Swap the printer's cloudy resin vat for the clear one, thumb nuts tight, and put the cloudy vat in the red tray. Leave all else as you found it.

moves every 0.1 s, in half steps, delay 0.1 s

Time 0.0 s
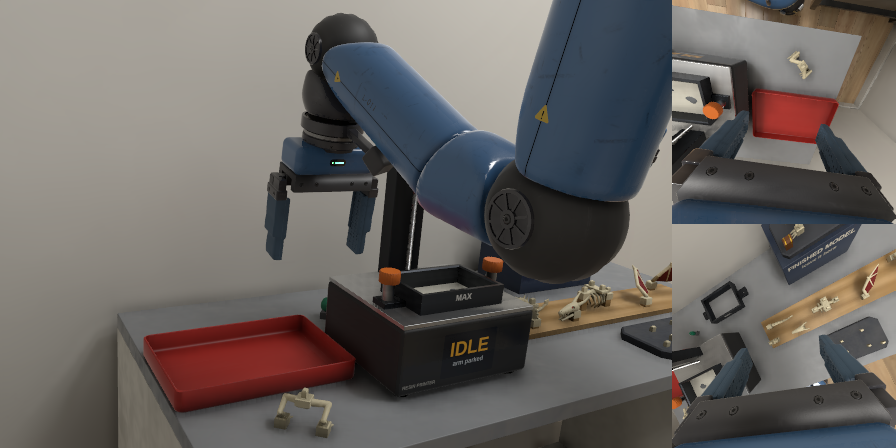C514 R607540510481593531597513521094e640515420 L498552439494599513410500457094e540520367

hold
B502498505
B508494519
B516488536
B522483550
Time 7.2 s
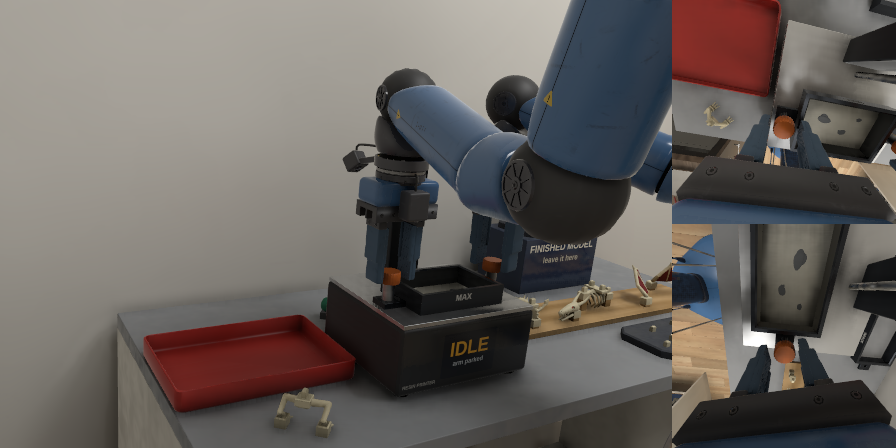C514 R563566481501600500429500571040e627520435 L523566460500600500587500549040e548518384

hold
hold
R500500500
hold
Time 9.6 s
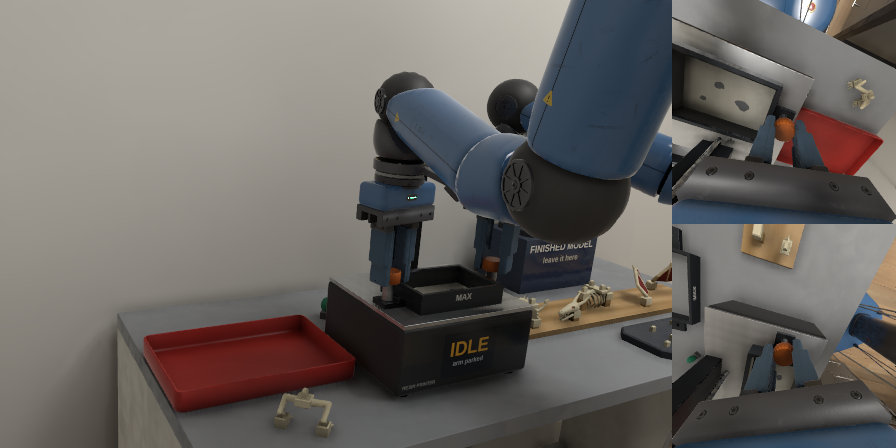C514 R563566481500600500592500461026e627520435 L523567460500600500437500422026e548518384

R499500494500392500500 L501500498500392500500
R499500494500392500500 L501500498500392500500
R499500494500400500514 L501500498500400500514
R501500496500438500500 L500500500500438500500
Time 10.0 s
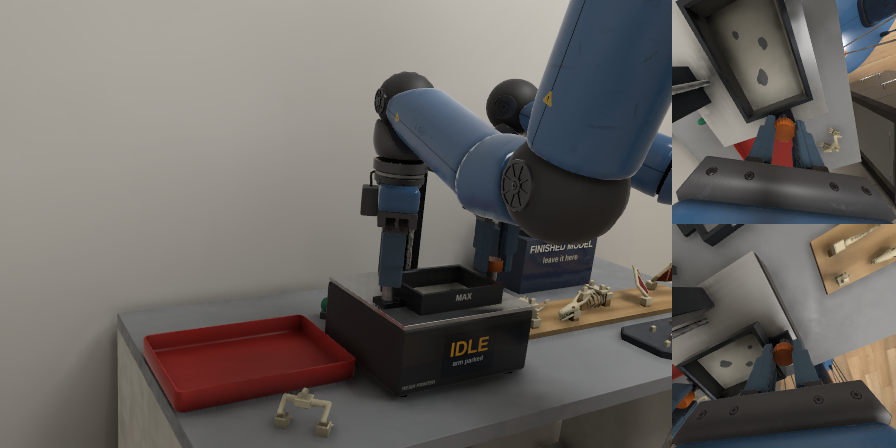C514 R562566481500600500595500531026e627520435 L523566460500600500504500400026e548518384

R501500496500478500500
hold
hold
hold
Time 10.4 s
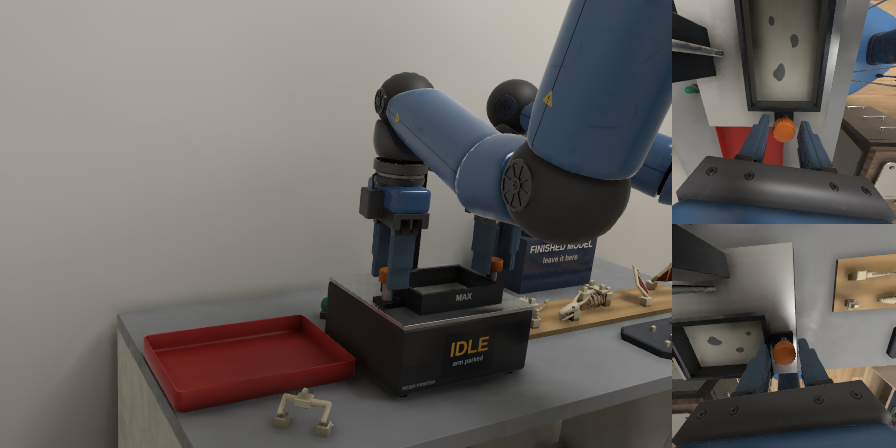C514 R563567481500600500583500556040e627520435 L523567460500600500531500405040e548518384

hold
hold
R500498500500546500500 L501498498500546500500
R500498500500592500500 L501498498500592500500
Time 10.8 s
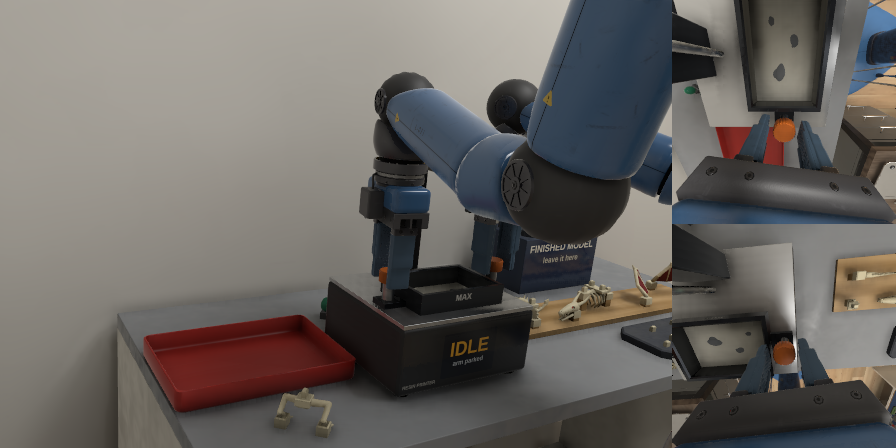C514 R563567481500600500585500552040e627520435 L523567460500600500527500404040e548518384

R500500500500606500500 L501500498500606500500
R500500500500608500500 L500500500500606500500
R500500500500608500500 L500500500500608500500
R500500500500606500500 L500500500500608500500
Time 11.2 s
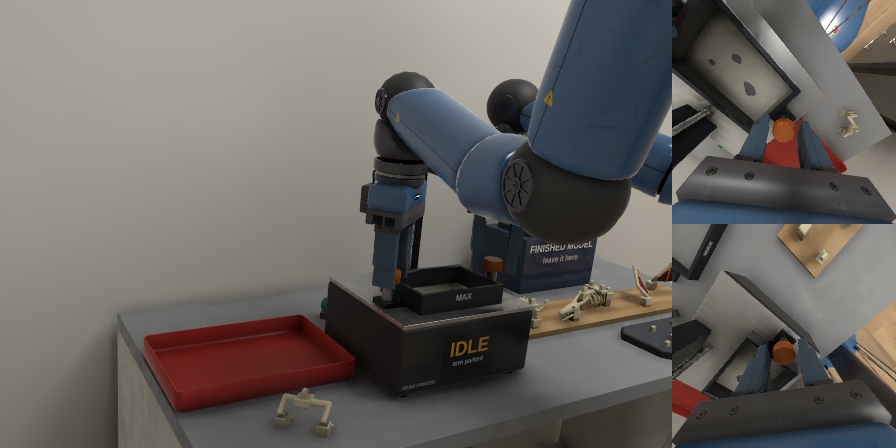C514 R563566481500600500597500474040e627520435 L523566460500600500449500414040e548518384

R500500500500608500500 L500500500500608500500
R501498498500608500500 L500500500500606500500
R501498498500606500500 L500498500502606501500
R500500500500608500500 L500498500502608501500
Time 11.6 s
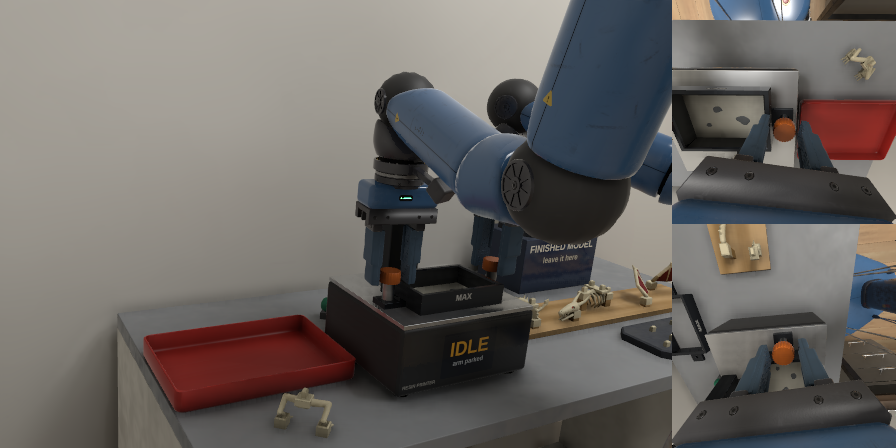C514 R563566481500600500547500412040e627520435 L523567460500600500402500479040e548518384

R500500500500608500500 L501500498500608500500
R500500500500608500500 L500500500499608502500
R500500500500608500500 L500500500499608502500
R500500500500606500500 L500500500500608500500
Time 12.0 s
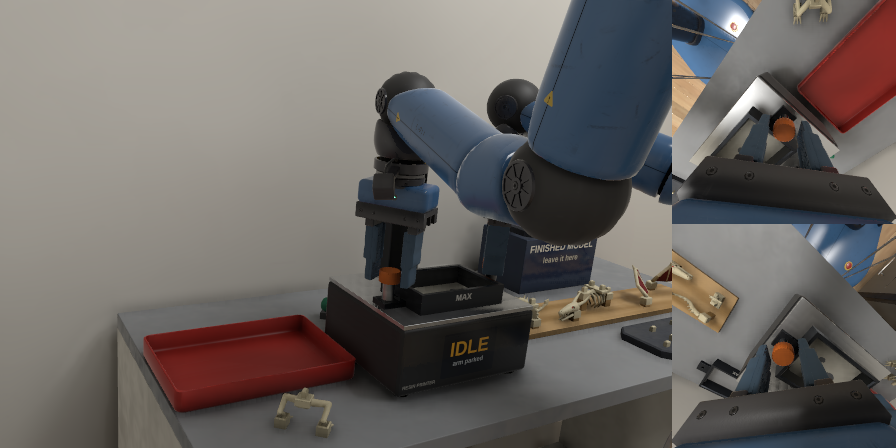C514 R563567481500600500458500409040e627520435 L523566460500600500424500566040e548518384

R500498500500606500500 L500498500500606500500
R500498500500608500500 L500498500500606500500
R500500500500608500500 L501500498500608500500
R500500500500608500500 L501500498500608500500
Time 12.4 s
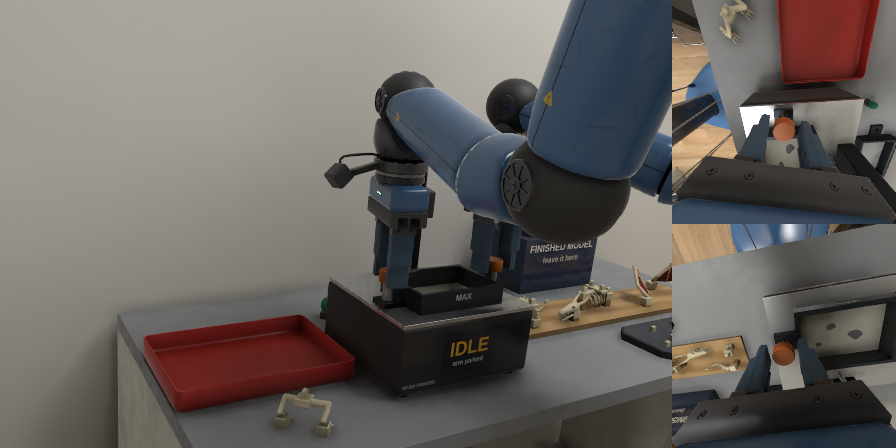C514 R563566481501600500405501469040e627520435 L523566460500600500496500600040e548518384

R500498500500608500500 L500500500500608500500
R500498500500606500500 L500500500502608501500
R500500500500606500500 L500500500502606501500
R500500500502600501500 L500498500500600500500
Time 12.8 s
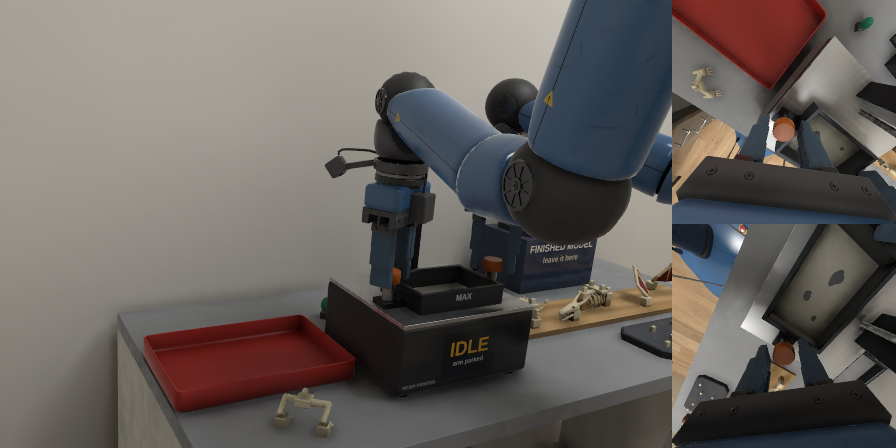C514 R562566481501600500408501539040e627520435 L523567460500600501563500578040e548518384

R500500500502562501500 L500498500500562500500
R500500500500522500500 L500500500500522500500
hold
R500498500500500500460 L500500500500498500460
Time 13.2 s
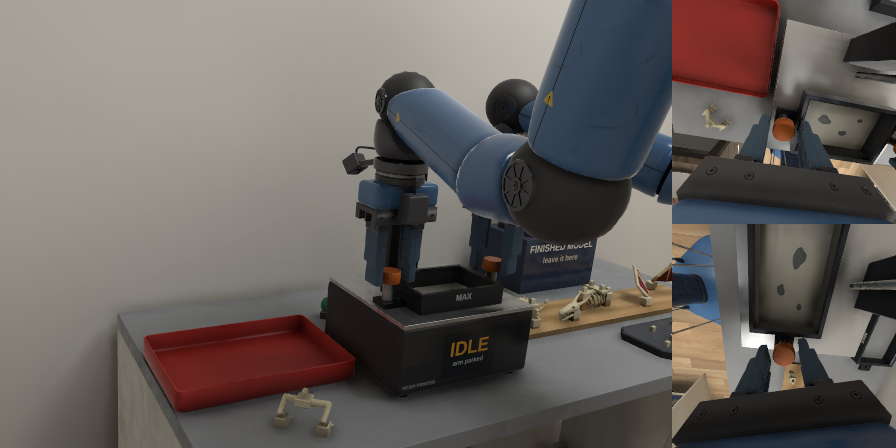C514 R562566481500600500430500571040e627520435 L523566460500600500588500548040e548518384

hold
hold
hold
hold
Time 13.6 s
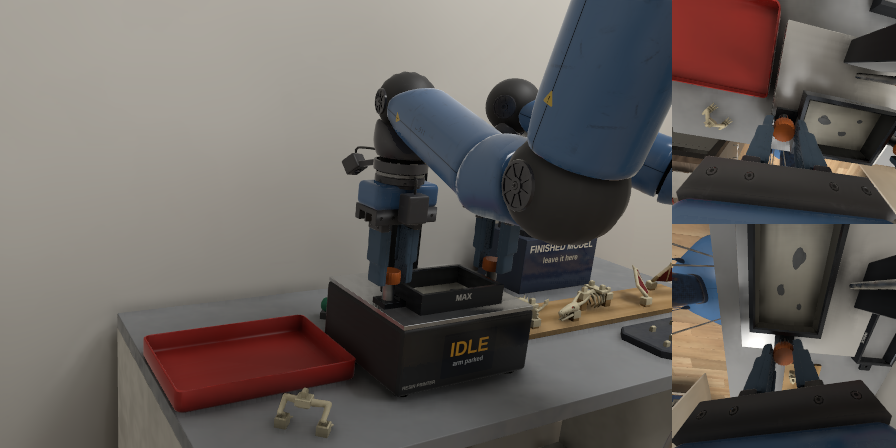C514 R563566481501600500430500571027e627520435 L523567460500600500587500549027e548518384

hold
R500500500500492500500 L501498498500494500500
R500500500500454500500 L501498498500456500500
R500500500500414500500 L501498498500414500500
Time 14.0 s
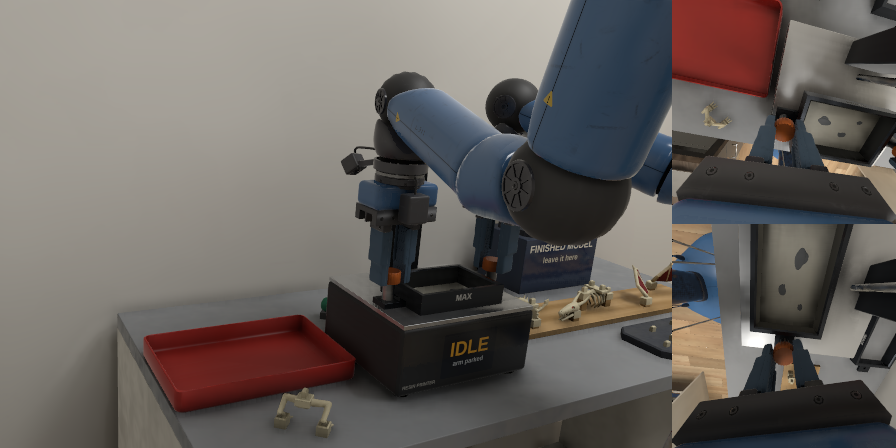C514 R563566481501600500420500560026e627520435 L523566460500600500579500561026e548518384

R500500500500394500500 L501498498500394500500
R500500500500392500500 L501498498500392500500
R500500500500392500500 L501498498500392500500
R500500500500392500500 L501498498500392500500
